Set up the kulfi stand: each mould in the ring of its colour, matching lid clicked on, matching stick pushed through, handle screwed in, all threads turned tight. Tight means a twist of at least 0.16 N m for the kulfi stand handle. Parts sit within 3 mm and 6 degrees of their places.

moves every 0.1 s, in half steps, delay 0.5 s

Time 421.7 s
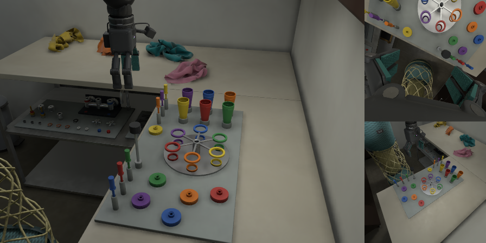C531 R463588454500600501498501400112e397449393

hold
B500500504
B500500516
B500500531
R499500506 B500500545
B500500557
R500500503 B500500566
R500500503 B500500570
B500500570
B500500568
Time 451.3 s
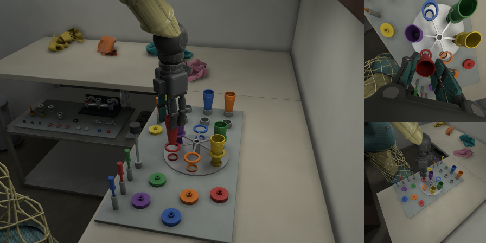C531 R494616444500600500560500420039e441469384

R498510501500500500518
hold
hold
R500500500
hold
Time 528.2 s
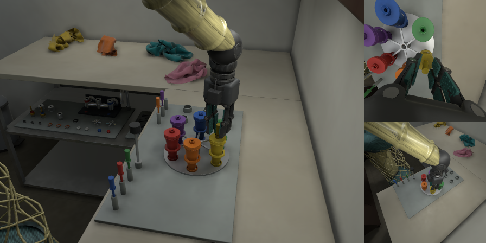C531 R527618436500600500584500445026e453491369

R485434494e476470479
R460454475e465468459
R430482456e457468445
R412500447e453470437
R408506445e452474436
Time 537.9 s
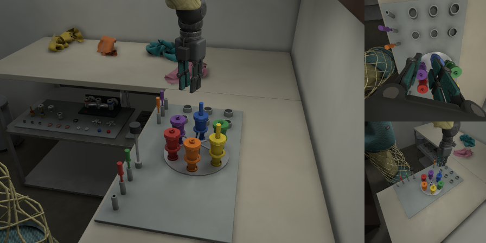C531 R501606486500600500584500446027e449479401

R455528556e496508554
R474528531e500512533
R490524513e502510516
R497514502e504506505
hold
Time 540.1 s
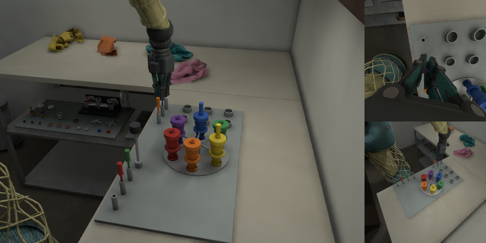C531 R482627509499600500584501446007e449485429

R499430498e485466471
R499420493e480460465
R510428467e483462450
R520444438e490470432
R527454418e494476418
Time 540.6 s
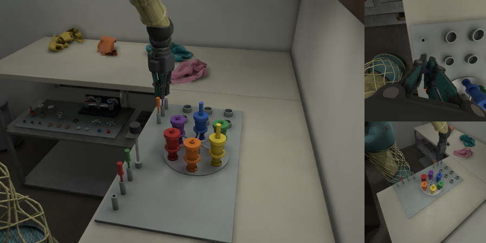C531 R482623509499600500584500446008e448483427

R528460409e492480415
R528460409e489480415
R527462408e489484415
R528466407e487488416
R528472407e487492421
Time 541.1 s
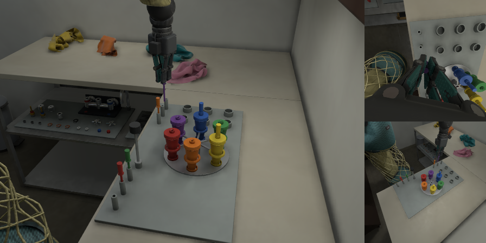C531 R486605497500600500584500446007e445473411

R525484419e489498435
R522496434e494502451
R513508462e500506474
R504516486e503506495
R500514497
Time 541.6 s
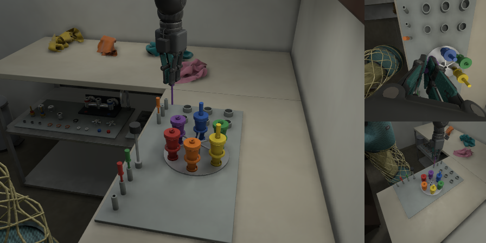C531 R495596472500600501584501446006e442470387

hold
hold
hold
R500500503
hold
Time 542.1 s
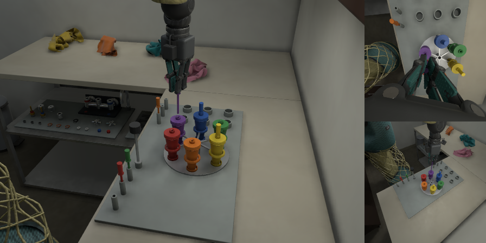C531 R498598462499600500584500446006e442471380

hold
R498498501
R498500501
R500506503
R500514503
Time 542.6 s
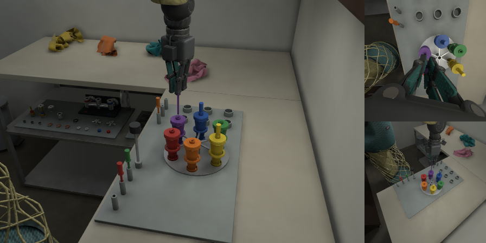C531 R498598462500600500584500446006e442471381

R500518503
R498522501
R497536500
R498550501
R500556500e522526515
R500556500e523526513
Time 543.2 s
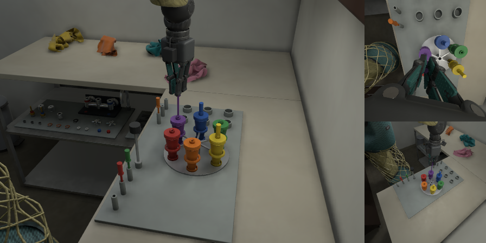C531 R498600463500600500584500446006e443472382

R499544498e517520512
R500528500e510512510
R498514501e505506506
R498508501500500500520e502504503
Re501502502
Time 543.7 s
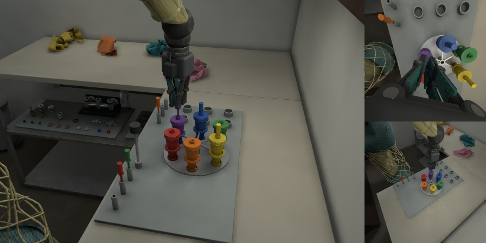C531 R498613463499600500584500446006e447477386

hold
hold
hold
hold
R498480501
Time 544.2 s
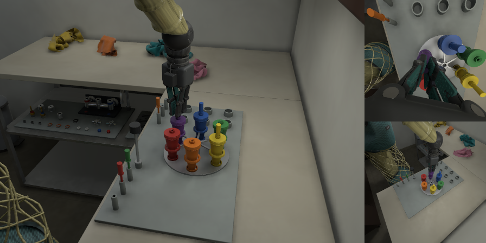C531 R498618462500600500584500446023e449479387

R498458501
R498438504e480474480
R493434511e478474485
R482456532e484478512
R470486559e494486541
R461510577e502494564
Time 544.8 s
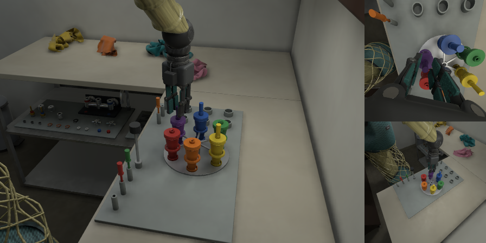C531 R498612463500600500584500446026e447477386

R456526583e507500576
R454532587e506506582
R456536583e506510582
R462536571e506512569
R469534558e506514559
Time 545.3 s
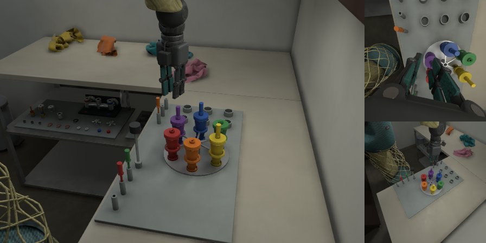C531 R492605474500600500584500446027e444472392

R483530534e507514538
R493524513e506512518
Re504508505
R499504498
R500498500
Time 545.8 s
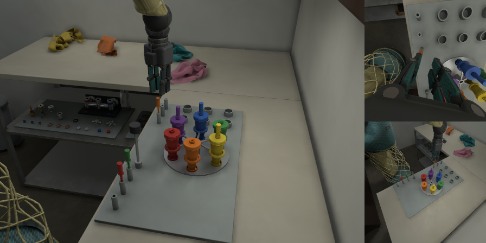C531 R480616495499600499584500446027e445475413

hold
hold
hold
R500520500
R499538498
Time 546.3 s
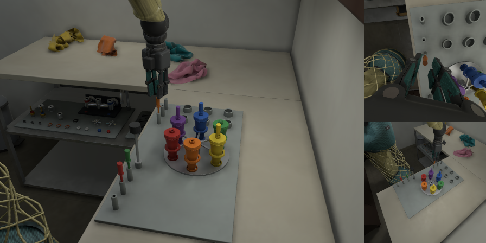C531 R479618496499600500584500446027e446476416

R500542497
R502534499500500497473
R498522501
R497508502500500500500
R498502501e506506495
hold
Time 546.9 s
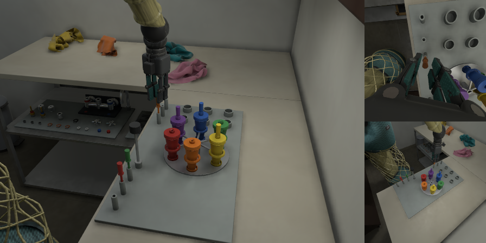C531 R480625496499600500584501446027e448479419

hold
hold
R500480500
R500454500
R500422500
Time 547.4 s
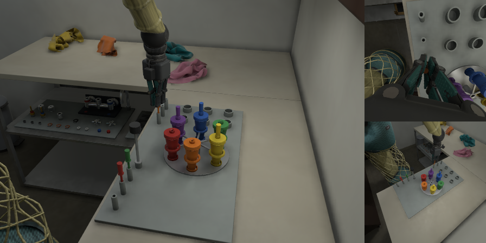C531 R479627496500600500584500446006e449481420

R502402496e473456455
R506394482e472456438
R514400466e472460433
R524414443e477468422
R532432424e482478415
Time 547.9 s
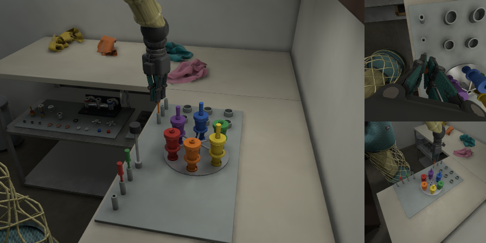C531 R479615496500600500584500446006e446476416

R539452411e486490411
R541470404e490500413
R543486400e493506417
R544496397e494510421
R542502398e495514425
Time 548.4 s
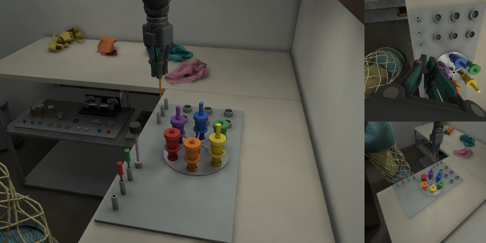C531 R486592481500600500584500446006e439466396

R542506398e496518427
R542510398e496520430
R543514403e496524437
R537520415e499524447
R529526434e502522463
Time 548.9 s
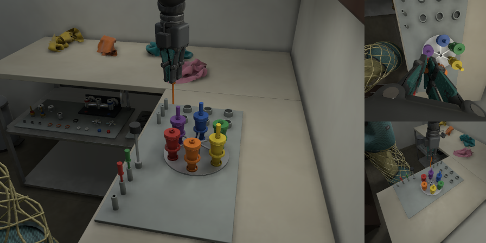C531 R497589457500600500584500446006e437468373

R516528462e505516483
R504526486
R500514497
hold
hold
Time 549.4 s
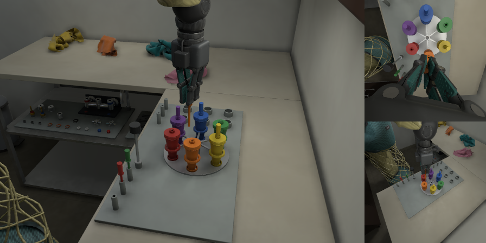C531 R508594432500600500584500446006e437474356

R498500501
hold
hold
hold
hold
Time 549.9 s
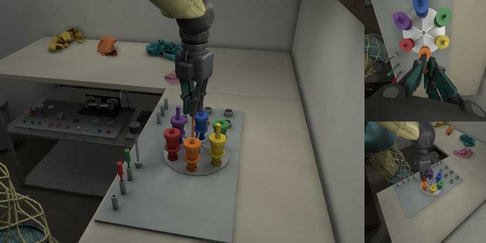C531 R508597430500600500584500446006e438476356

R500506503
R500514503
R498518501
R498522501
R498536501
R498550501
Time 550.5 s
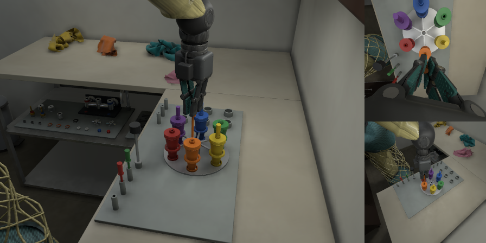C531 R508599430500600500584500446006e438476356

R500556500e523526507
R500554500
R498542501
R498526501
R498514501
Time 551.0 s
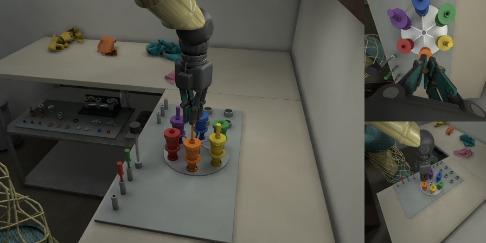C531 R508609430500600499584500446006e442479359

R498508501500500500521
hold
hold
hold
hold
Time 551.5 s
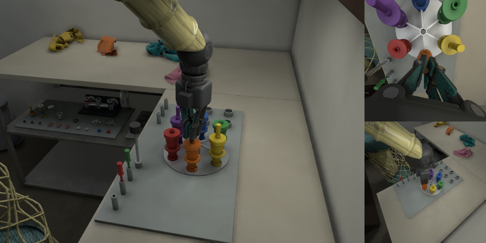C531 R508617430500600500584500446006e446483361

hold
R500480500
R498456501
R494438499e476478479
R486434496
R461456482
R434482468
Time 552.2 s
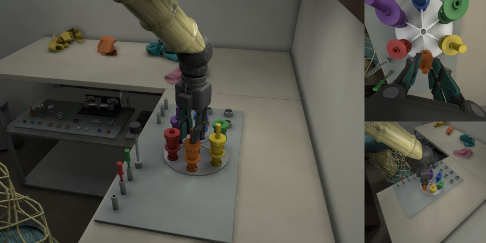C531 R508616430500600499584500446027e445483361

R417504459e456480451
R409514455e458484449
R406522455e457484455
R406526455e459484461
R407528456e463486466
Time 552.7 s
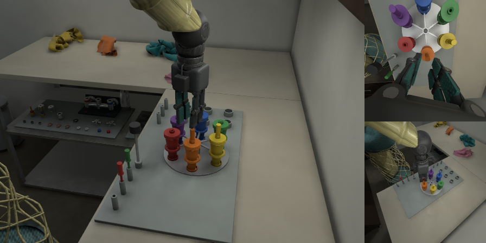C531 R502604427500600500584500446027e436475353

R410528456e465484472
R423528461e472488481
R437528468e482492486
R464526483e499500498
R485524494e509504508
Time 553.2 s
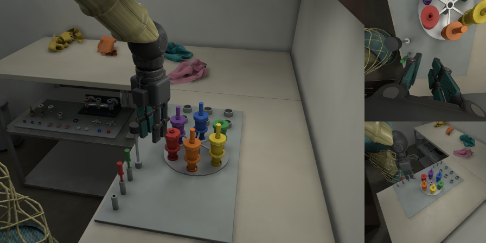C531 R478609415500600500584500446027e425471340

R496516498e508504507
Re503502500
R498498501
R500498503
hold
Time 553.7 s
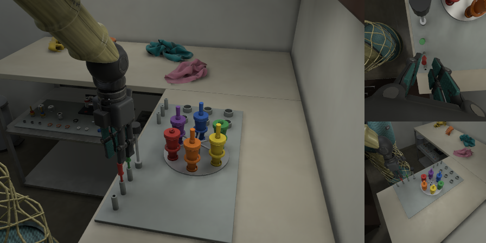C531 R462618406500600500584500446027e421469338

hold
hold
R498520501
R500538500
R501542502e530516519
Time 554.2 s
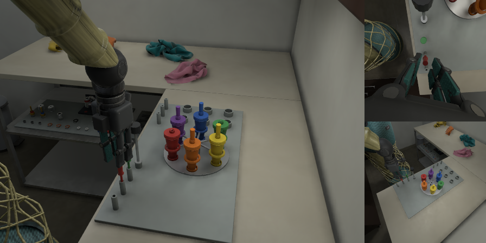C531 R462618406500600499584500446027e422469338

R500532500500500500473e524514514
R497520500e516508510
R498508501e507502505
Re502500503
hold
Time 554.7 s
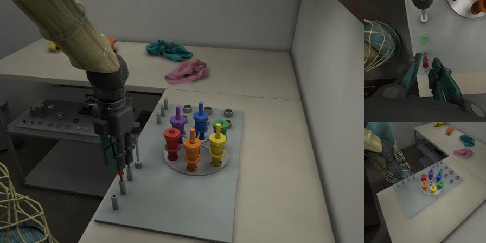C531 R462625406500600499584500446027e426472342

R500502500
hold
R500498500
R500480500
R498458501e468484479
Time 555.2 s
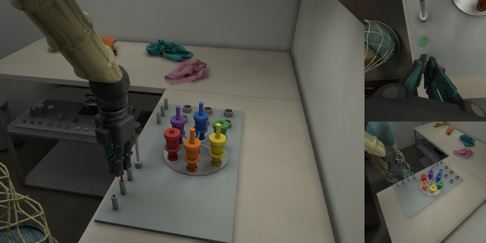C531 R462627406500600499584500446006e429472343

R500432503e452478469
R504420505499500498500e448474470
R523428525e474482490
R542446551e506492518
R558456567e526498536
